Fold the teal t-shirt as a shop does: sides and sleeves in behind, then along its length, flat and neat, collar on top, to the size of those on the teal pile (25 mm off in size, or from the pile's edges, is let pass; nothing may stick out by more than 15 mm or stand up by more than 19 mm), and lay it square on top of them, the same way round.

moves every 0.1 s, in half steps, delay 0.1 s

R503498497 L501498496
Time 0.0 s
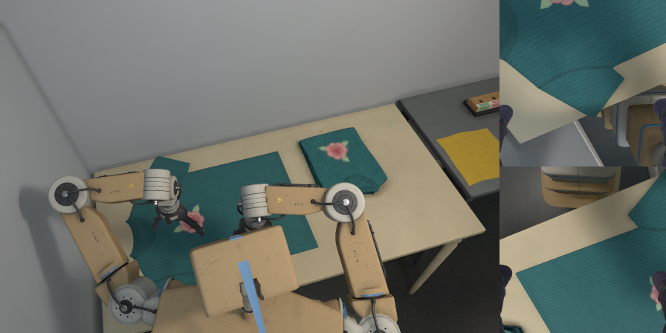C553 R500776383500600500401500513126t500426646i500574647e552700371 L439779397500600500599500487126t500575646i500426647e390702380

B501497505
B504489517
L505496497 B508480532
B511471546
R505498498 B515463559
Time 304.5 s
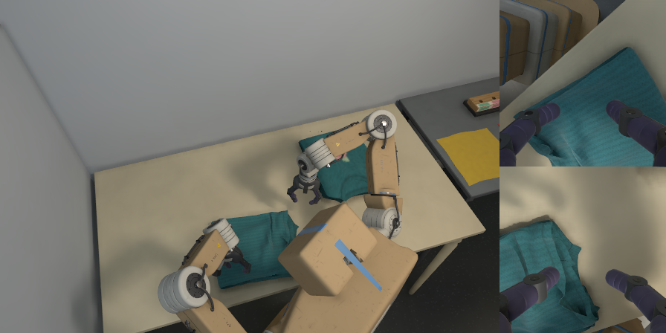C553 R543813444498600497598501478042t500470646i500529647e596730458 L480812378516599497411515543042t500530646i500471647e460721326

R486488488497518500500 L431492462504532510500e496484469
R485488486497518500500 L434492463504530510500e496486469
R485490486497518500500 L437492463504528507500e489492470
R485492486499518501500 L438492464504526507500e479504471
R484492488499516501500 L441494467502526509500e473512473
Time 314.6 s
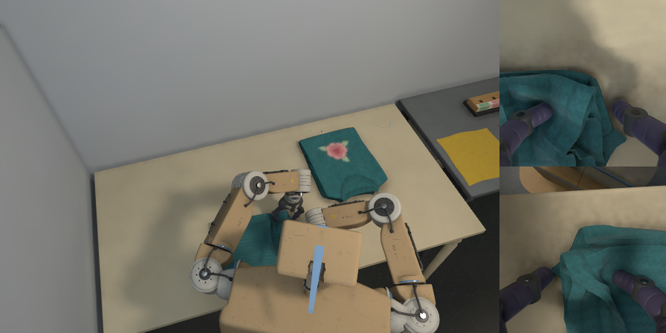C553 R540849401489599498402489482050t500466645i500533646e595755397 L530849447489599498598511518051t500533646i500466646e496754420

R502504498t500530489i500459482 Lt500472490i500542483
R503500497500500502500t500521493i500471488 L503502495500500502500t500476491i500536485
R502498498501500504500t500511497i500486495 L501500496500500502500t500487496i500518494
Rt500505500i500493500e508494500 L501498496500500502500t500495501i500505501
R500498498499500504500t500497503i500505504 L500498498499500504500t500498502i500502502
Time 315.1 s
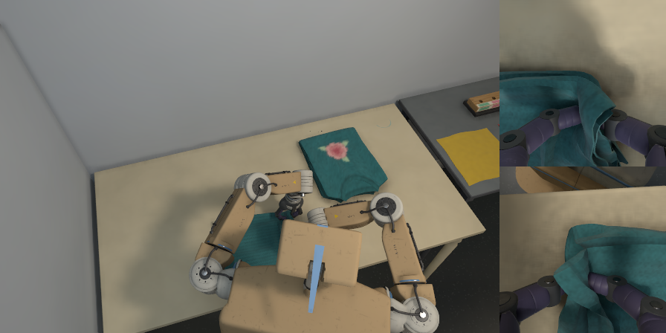C553 R540849401487599498402487482004t500487641i500507640e597755398 L530849447487599498597513518002t500512641i500494639e499755419

Rt500490504i500514506 L500498498t500501502i500498503
R502500498499500504500t500492504i500513506 L499500496499500504500t500505502i500492504
R502502498499500504500t500492504i500512505 L498500498499500504500t500508503i500488505
R502502498499500504500t500495503i500506503 L500500498499500504500t500504502i500489505
R502504498499500506500t500503500i500492498 L500502498499500506500t500504502i500489505
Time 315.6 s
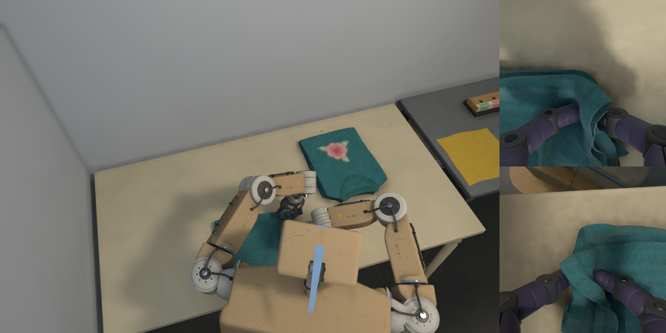C553 R540849401483599497403483483018t500483645i500518646e600755398 L530849447484599496597517518011t500516644i500489643e503757417

R502506498499500506500t500511496i500479492 L499502496499502506500t500500502i500496504
R500504498497500507500t500519491i500467483 Lt500494499i500508498
R500502498498500509500t500521489i500467480 L497504497500500502500t500484493i500523489
Rt500522489i500467480 L495504497t500475486i500536478
Rt500522489 Lt500477487i500533479
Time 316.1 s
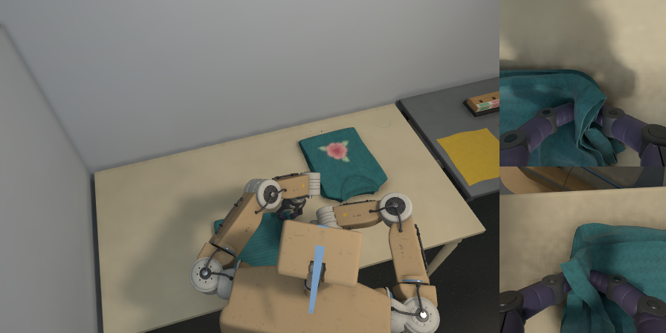C553 R540849401477597496404477483003t500489643i500509643e605757398 L530849447480598496596520517002t500510643i500491643e506758416

R500502498500500502500i500467479 Lt500479488
Rt500522488
Ri500466478 Lt500479488
R500500498
R500494498
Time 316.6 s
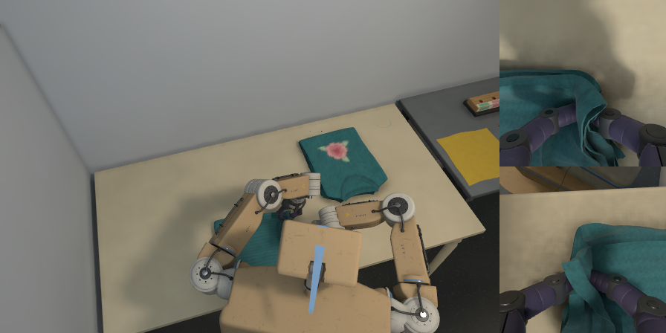C553 R541849401476597496405476483003t500490643i500510644e606757398 L530849447480598496596520517001t500509643i500492643e506758416

R500490498500500498500 L499500496500500502500
R498492498
hold
R500496498
hold
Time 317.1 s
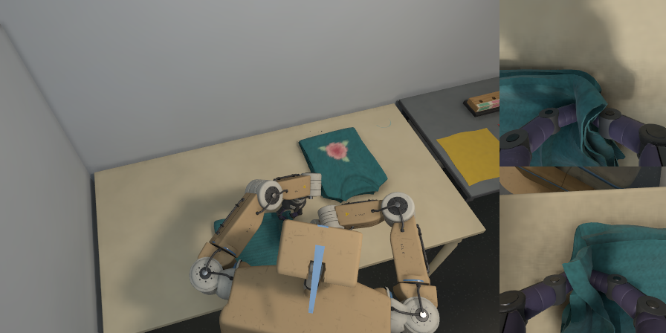C553 R540848401477597496404477483003t500490643i500509644e605756398 L530849447479598497596521517001t500509643i500492643e506758415

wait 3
R500492498 L498494498500500498500
R500488498 L497488497501500496500
R500482498 L495482497503500493500
R500478498 L495476497502500491500
R500476498 L495474497500500492500i500532480
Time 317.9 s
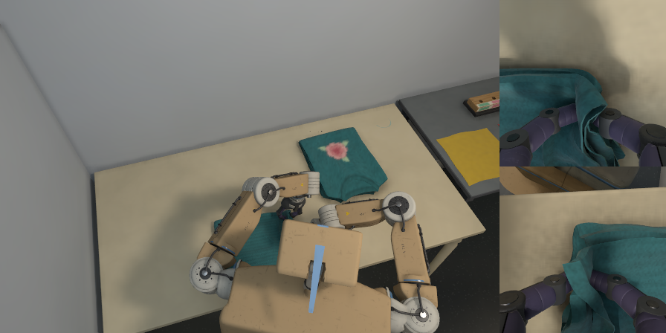C553 R540845401477597496404477483003t500490643i500509644e606754398 L530847447482598498597518518001t500509643i500492643e501754418

R500476498 L495472497502500491500
R500474498 L495472497502500491500
R500476498502500498500 L495474497500500492500t500478487
R500482498 L495480497501500494500i500532479
R500486498 L497484497501500496500
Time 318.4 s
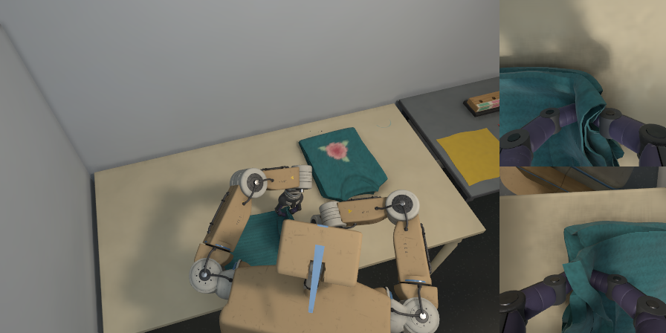C553 R540839401478597497404478483003t500490643i500509644e606750397 L529840447490600499598510518001t500510643i500492643e493748420

R500490498 L499490496
hold
hold
hold
hold
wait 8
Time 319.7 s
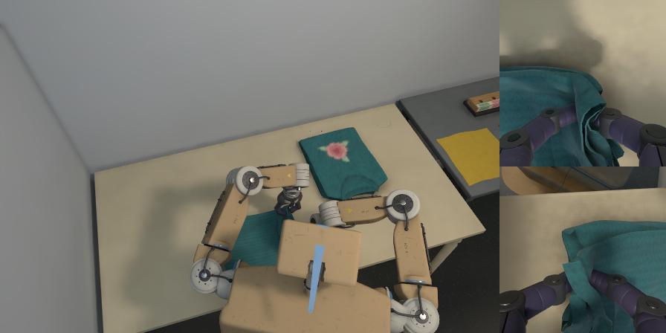C553 R540838401478597496404478483003t500490643i500509644e606749397 L529839447491600500598509518001t500510643i500492643e492747420

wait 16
R500490498500498500500 L500490498502498498500
R500482498 L498482498
R498478498500498500500 L498476498501498496500
R498476498500498500500 L500474498
R498472498500498500500 L498472498501498496500
R500468498500496500500 L498470498501496496500
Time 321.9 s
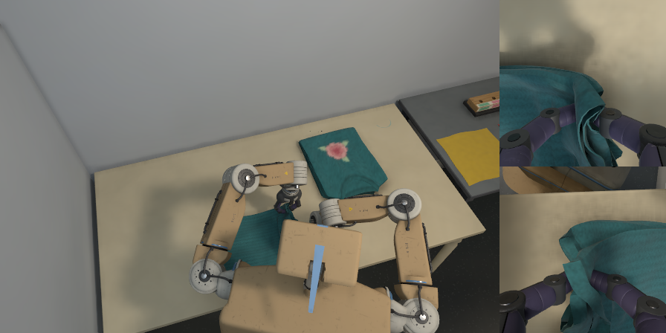C553 R540833401478597496404478481003t500490643i500509644e606746395 L529834447494600500598506519001t500510643i500492643e488743420

R498466498 L498466498501496496500
R497464497500498500500 L498464498499498496500
R500460498500498500500 L498460500501498496500
R500460500e501470487 L500460500501498496500
R500458500e501470487 L500458500501500496500
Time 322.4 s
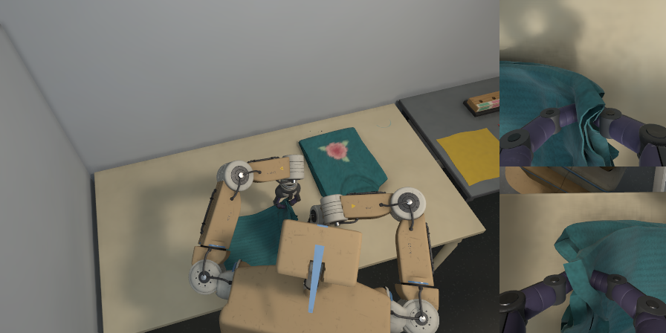C553 R539824401478597495405477479003t500490643i500509644e606739393 L529825448499600501598501522001t500510643i500492643e484738419

R500454500 L500456500501500496500
R500454500 L500454500501500496500
R500452500 L500452500503500495500
R500450500 L500450500
R500450500 L500452500502500498500
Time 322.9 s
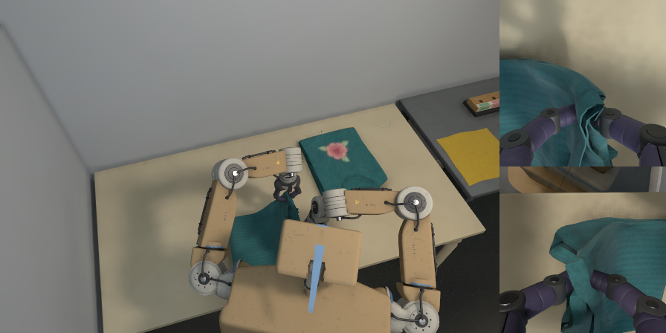C553 R539812402478597495405477479003t500490643i500509644e607732389 L529813448503600503598496522001t500510643i500493643e481731416

R500448502 L500450502501500496500
R500450502 L500450502503500495500
R502448502500500498500 L502448500503500495500
R502448502 L502448500503500495500
R504450501 L502450502501500496500
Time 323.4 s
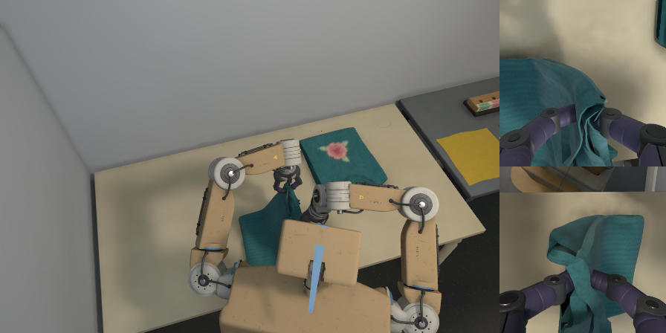C553 R540799403479598495405478479002t500490643i500509644e606725385 L529800450507600505597492522001t500510643i500493643e480725412

R504450501 L505452503501500496500
R504452501500500498500 L504454501503500495500e512478479
R504452501 L504452501e508476472
R504454501502500498500 L502452500501500496500e511478475
R506456501 L502456500501500496500
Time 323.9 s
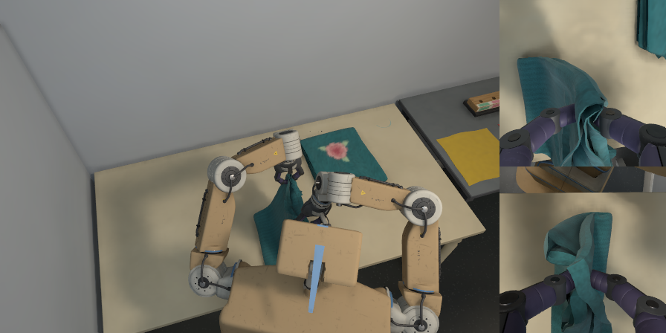C553 R541786404479598495405479479002t500490643i500509644e604718379 L530787451511599507597488522001t500510643i500493643e481719406

R506456501500498500500 L502458502503498495500
R506460501e485474470 L502460502
R504462501502498498500e484470465 L502460500501498496500
R506462501502498498500e482476471 L502462498t500477487
R506466501i500466478e483484479 L502466498502498498500
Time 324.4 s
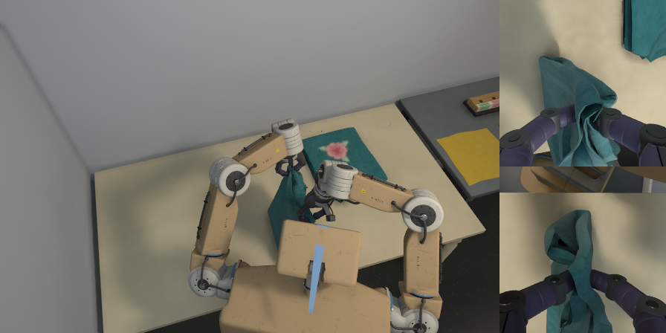C553 R542775405481598496405480477002t500490643i500509644e600711371 L531777452515599508596484523001t500510643i500493643e484715401

R506470501500498500500 L502470500502498498500
R506472499 L502474500500498498500
R504474499 L502474498502498498500
R504476499 L502476498502498498500
R503480497500498498500 L500480498
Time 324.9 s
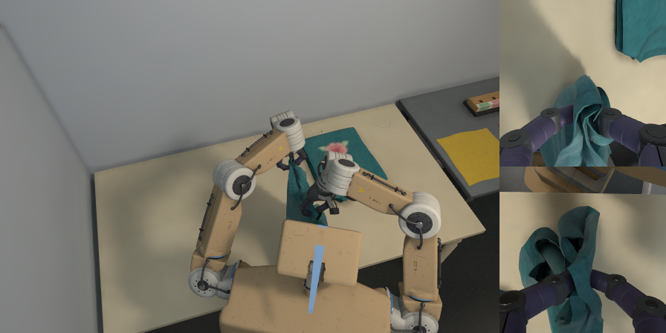C553 R544768406481598495405480476002t500490643i500509644e597708366 L532769452517598510595481524001t500510644i500493643e487714398

R502488498 L499488496500500498500
hold
hold
R502498498
hold
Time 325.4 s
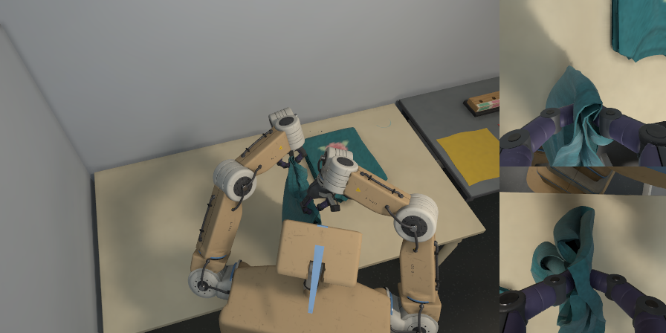C553 R544766406482598495405481476002t500490643i500509644e595708365 L531767452518598509595480524001t500510644i500493643e487714398

hold
hold
hold
hold
hold
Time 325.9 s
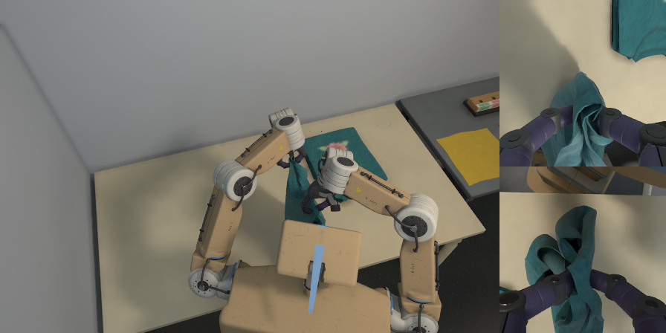C553 R544766406482598495405481476002t500490643i500509644e595708365 L531767452518598509595480524001t500510644i500493643e487714398

hold
hold
hold
hold
hold
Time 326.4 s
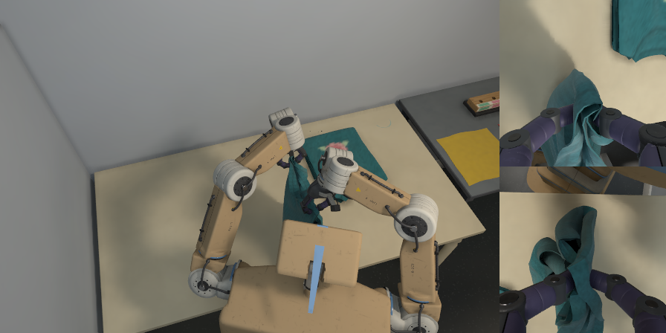C553 R544766406482598495405481476002t500490643i500509644e595708365 L531767452518598509595480524001t500510644i500493643e487714398

hold
hold
hold
hold
hold
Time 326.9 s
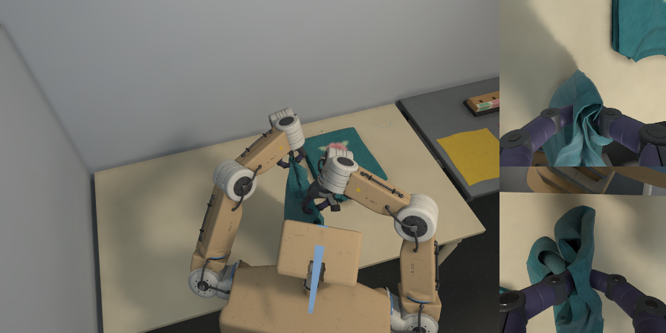C553 R544766406482598495405481476002t500490643i500509644e595708365 L531768452518598509595480524001t500510644i500493643e487714398

hold
hold
hold
hold
hold
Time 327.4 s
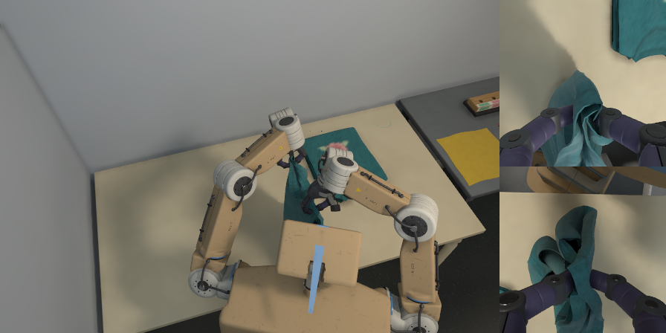C553 R544766406482598495405481476002t500490643i500509644e595708365 L531768452518598509595480524001t500510644i500493643e487714398

hold
hold
hold
hold
hold
R503496497502498500500 L502498498
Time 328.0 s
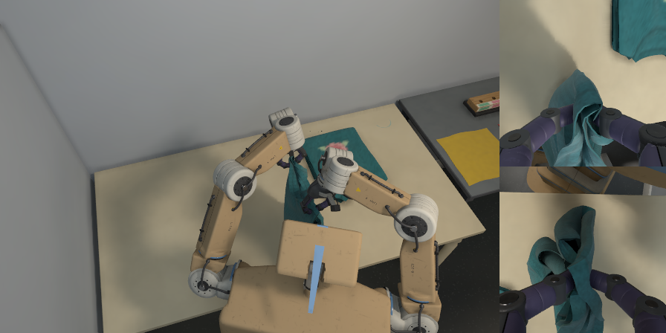C553 R544766406482598495405481476002t500490643i500509644e595708365 L531768452518598509595480524001t500510644i500493643e487714398

R508496500504496499500 L502496500500498498500
R511496502504496499500 L502496500500496498500
R511496502503494497500 L500496498500494498500
R513494503503494497500 L500496498499494496500
R515494505505492497500 L500494500501494496500
